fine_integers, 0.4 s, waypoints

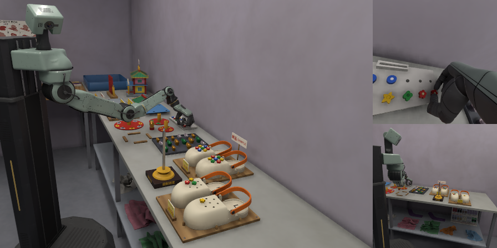R 604 589 18, 0 0 -100, 100 -6 0, 5, tips 22 37 128, 24 70 130, 8 52 85, -13 48 75. Base. Camera 836 -1219 667, -12 94 -33, 99 14 4
60432,58878,1817,22847,21547,2,488,2238,3723,12819,2430,7011,12987,786,5230,8533,-1313,4817,7536,0,0,0

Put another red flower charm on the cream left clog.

60442,58903,4012,22847,21546,8,0,2238,4135,12726,2429,6612,12891,790,5238,7852,-1325,4920,7036,-1,0,12
